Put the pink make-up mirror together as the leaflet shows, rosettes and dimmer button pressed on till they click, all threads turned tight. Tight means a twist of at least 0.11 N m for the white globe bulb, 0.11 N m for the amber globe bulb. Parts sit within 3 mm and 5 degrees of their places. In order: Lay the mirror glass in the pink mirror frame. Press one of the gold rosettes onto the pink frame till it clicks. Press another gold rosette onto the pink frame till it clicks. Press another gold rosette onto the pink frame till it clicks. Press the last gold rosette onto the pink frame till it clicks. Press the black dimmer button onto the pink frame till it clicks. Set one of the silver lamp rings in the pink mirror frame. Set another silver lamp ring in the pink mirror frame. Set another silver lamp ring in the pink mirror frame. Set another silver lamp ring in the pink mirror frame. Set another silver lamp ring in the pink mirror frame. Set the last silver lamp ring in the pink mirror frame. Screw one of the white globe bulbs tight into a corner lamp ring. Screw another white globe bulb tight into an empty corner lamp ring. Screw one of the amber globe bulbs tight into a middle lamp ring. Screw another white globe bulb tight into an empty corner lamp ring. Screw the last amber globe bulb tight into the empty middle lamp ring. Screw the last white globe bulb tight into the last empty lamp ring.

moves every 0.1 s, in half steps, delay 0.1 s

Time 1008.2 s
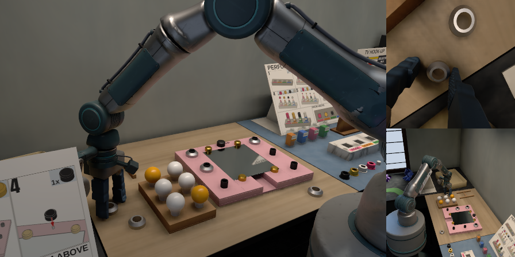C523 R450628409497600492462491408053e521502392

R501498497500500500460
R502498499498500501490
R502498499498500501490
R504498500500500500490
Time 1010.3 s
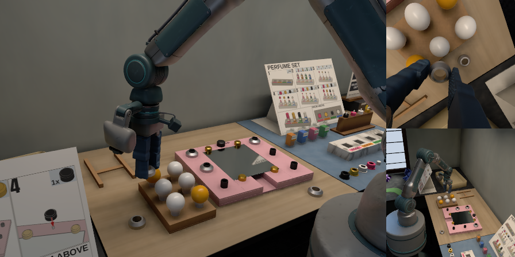C523 R479603417496600491463490408040e547476392

R615498530499498498500
R615498532
R615498532501498497500
R614498531
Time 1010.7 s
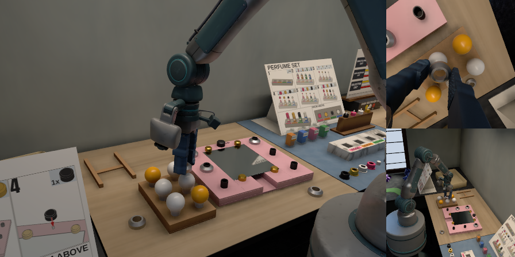C523 R502604423496599491464490407040e560469394

R612498530502498499500
R606504528
R580522522
R548540513
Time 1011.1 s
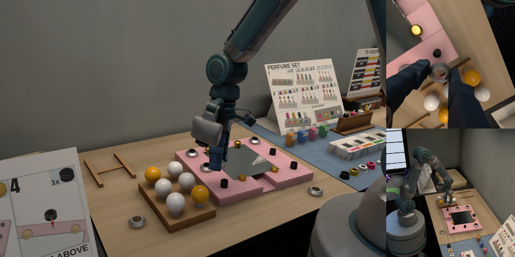C523 R523605429495599491465490407040e569466396

R522548506
R508542503
R502524499
R501510497
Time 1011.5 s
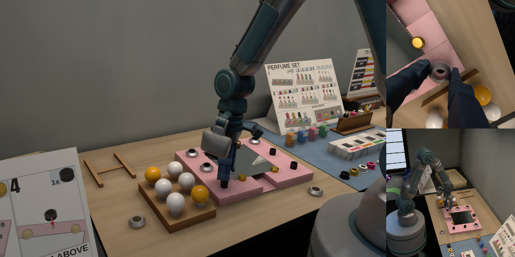C523 R525614430497600491465490407040e565469400

hold
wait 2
R500500500
R500504500
R500508500
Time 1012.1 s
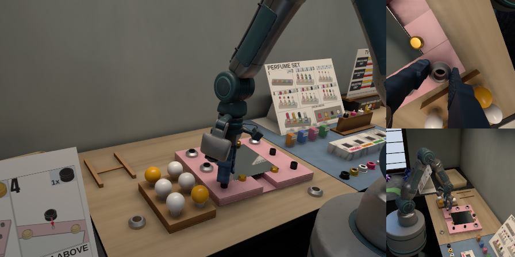C523 R525615430497600491465490407040e565469401

R502512499
R502514499
R502514499
hold
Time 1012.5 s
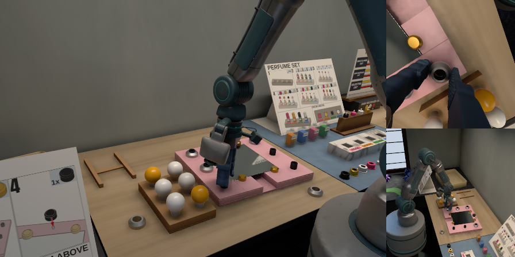C523 R525617430497600491465491407040e563471403

R502502499
hold
hold
R502504499
R502512499
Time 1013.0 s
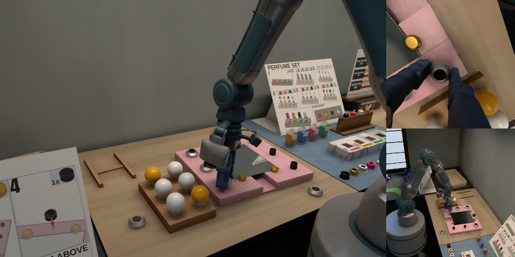C523 R525619430497600491465490407040e562472403

R502514499
R502508499500500500510
R504502499500500500508
R503498497
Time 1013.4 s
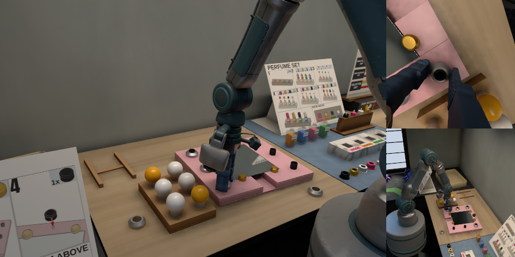C523 R525621430497600491465490407041e560473404

hold
hold
hold
hold
R501470497
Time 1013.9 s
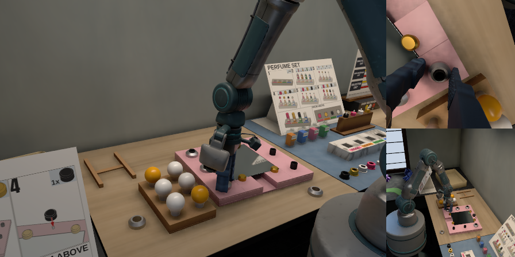C523 R525621429497600491465491407048e561473404

R501440497
R495420493500498500500
R487426488500496500509
R462444474500492500500
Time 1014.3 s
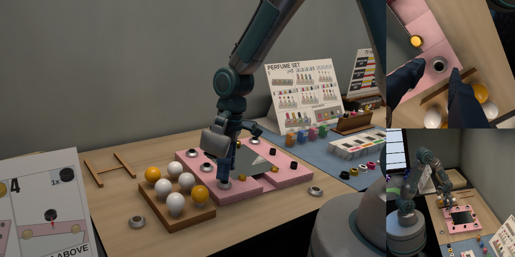C523 R524608428497600491466491406048e568466396

R439466459500486500500
R421484446500482500500
R411494441498480501500
R409498439498478501500
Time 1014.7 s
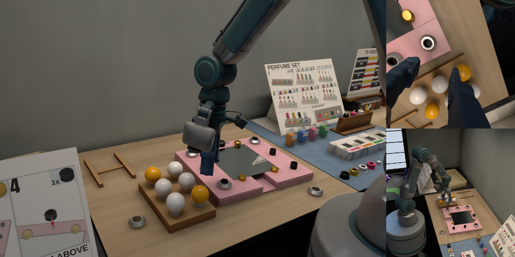C523 R509604419498600491477491403057e563467391

R408498439498478500500
R409498438498480502500
R408498439498480502500
R409498438498478502500
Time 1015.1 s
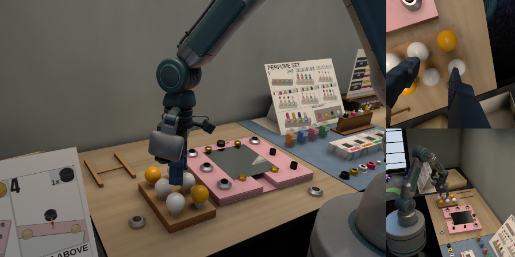C523 R487604405500600491493491401057e552471387

R411500441498480502500
R427512448500484502500
R445528462500488502500
R468548478498492502500
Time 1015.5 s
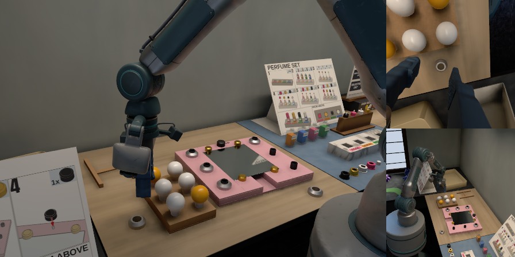C523 R473608396501600491504491400057e541478383

R486560492498496502500
R498556498
R502542498
R504520498
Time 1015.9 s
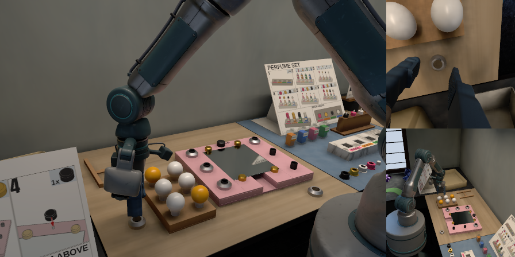C523 R472618395501600490505490401057e535484384

R502506500
hold
hold
R502520504
R502542506
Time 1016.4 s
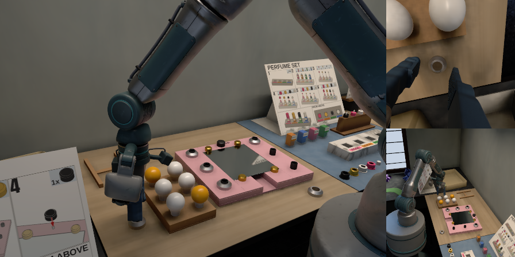C523 R471619395501600490505490401057e533485385

R502550506
R502536502
R502518500
hold
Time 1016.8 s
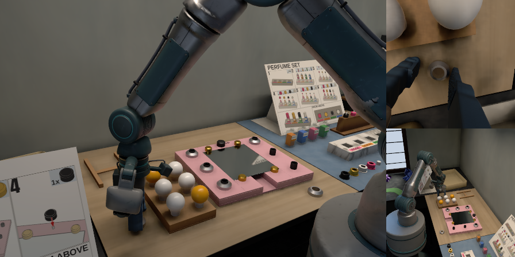C523 R471628396501600490505490401057e529489386

hold
hold
R502498500500500500460
R502498500500500500460
R502498498500500500460
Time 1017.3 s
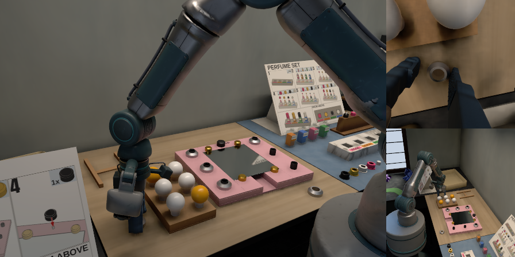C523 R471628396501600491505491401054e529490386

R502500496500500500460
R502498498500500502490
R502498500500500502490
R502498500498500500490
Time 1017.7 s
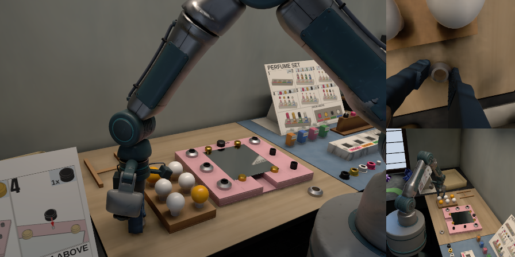C523 R471628396500600491505491401039e529489386

hold
R502498500500500500500
hold
hold
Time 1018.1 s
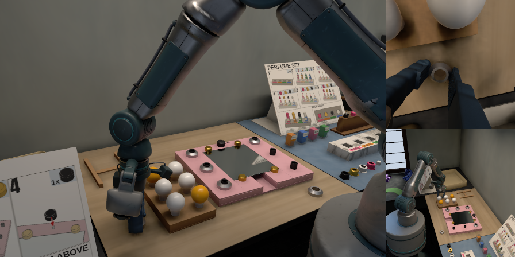C523 R471628396501600491505491401039e529490386

hold
hold
R502466498
R504432498
R506408500
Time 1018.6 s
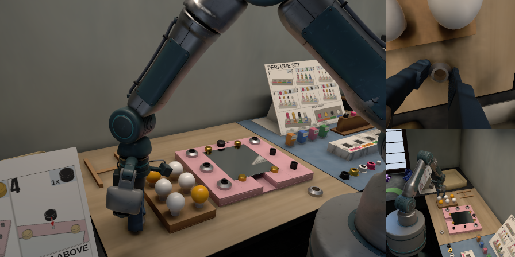C523 R471622396500600491505491401039e532486385

R510408502
R522420511
R539436519
R565458534
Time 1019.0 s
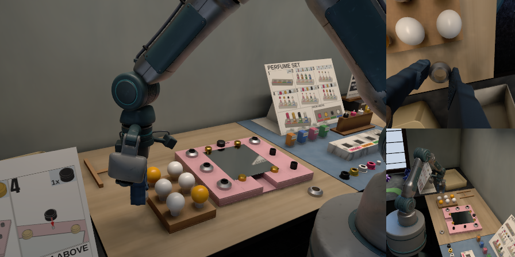C523 R477605399500600491505491401039e543477384

R585476545
R598490553
R602496556
R604498556
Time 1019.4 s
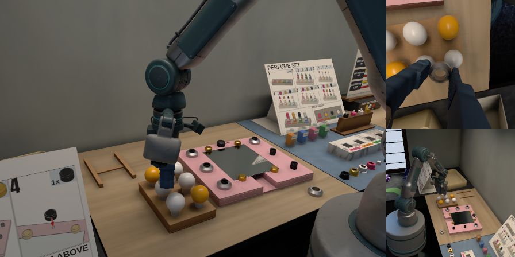C523 R494604409500599490505490401039e555470388

R604498556
R606498558502502498500
R606498558
R604498557
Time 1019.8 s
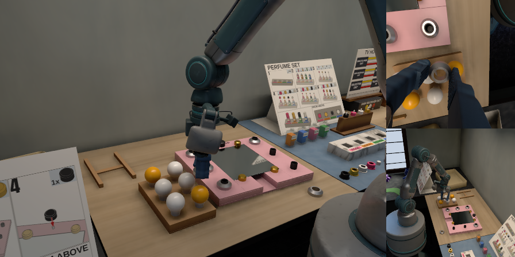C523 R515603420500600490504490401039e566466392

R605498557
R605498559
R607498559
R607498557
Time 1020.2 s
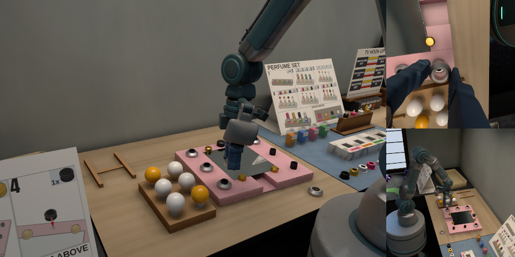C523 R536603432500599490504490401039e576463395

R605498557
R605498559502502498500
R605498559
R607498558
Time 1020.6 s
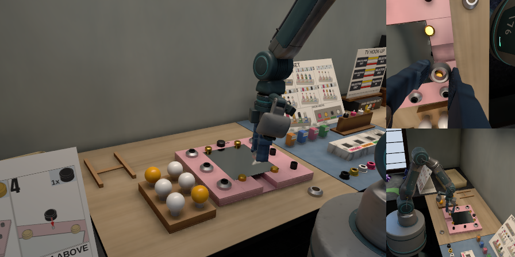C523 R560603445499599490504490401039e585463399

R605500558
R605500558
R599504554
R573520541
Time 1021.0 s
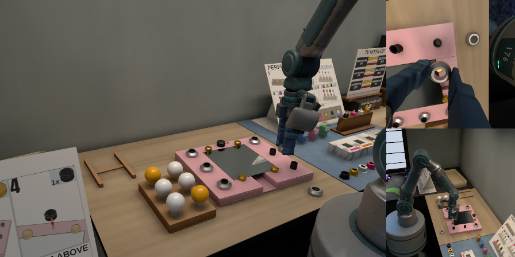C523 R578604455499599490504490401039e593464405

R546540525
R520548512
R506542504
R500526500
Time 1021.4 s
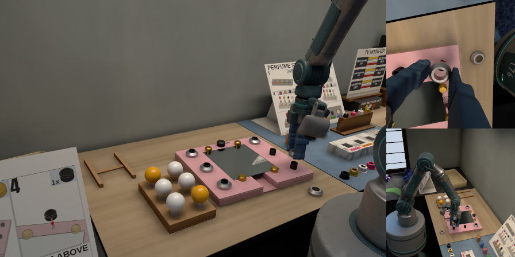C523 R585612458500600490504490401039e593468414

R500510498
hold
R500498498
hold
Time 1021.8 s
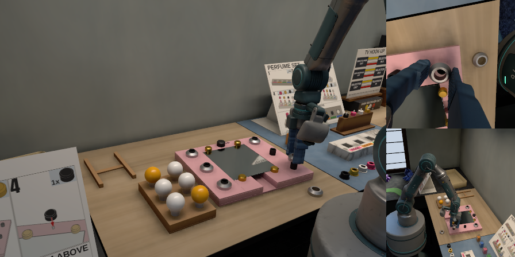C523 R585614458500600490504490401039e593468415

hold
hold
hold
R498498498
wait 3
R500502494
R500504492
